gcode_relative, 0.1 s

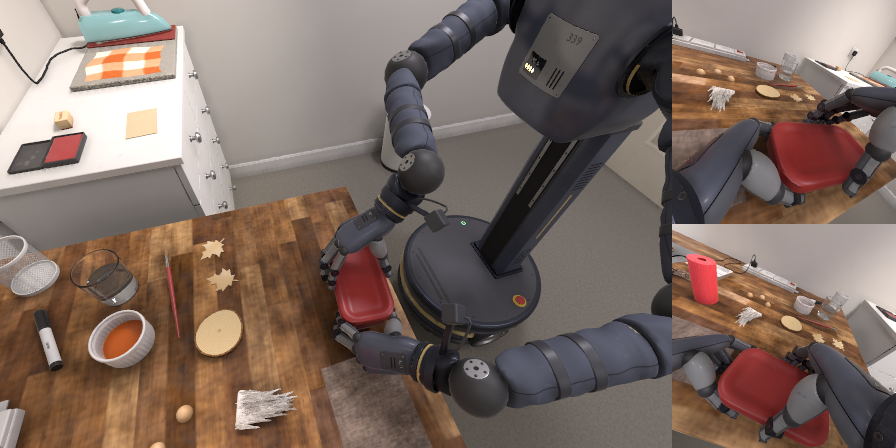R 594 225 68, 8 27 -96, 100 -8 6, 95, tips 15 -13 123, 21 97 126, 4 97 125, -13 97 121, -27 96 107. L 599 279 25, -6 -83 -56, -100 8 0, 71, tips 15 0 125, 24 -87 125, 6 -86 125, -10 -43 56, -22 -42 51. Camera 717 498 587, -18 -61 -77, -96 29 0

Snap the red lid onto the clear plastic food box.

T1 G91 G1 X0.0 Y0.0 Z0.0 A0.0 B0.0 C0.0 S80.3
T2 G91 G1 X0.0 Y0.0 Z0.0 A0.0 B0.0 C0.0 S56.5
